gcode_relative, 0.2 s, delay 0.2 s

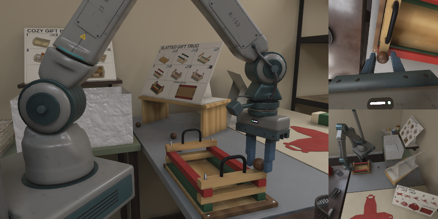R 295 -399 100, -1 0 -100, 46 89 -1, 36. Base. Camera -311 -479 350, 86 47 -20, 48 -88 -2

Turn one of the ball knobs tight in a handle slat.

G91 G1 X0.0 Y0.0 Z0.0 A0.0 B0.1 C25.2 S36.5
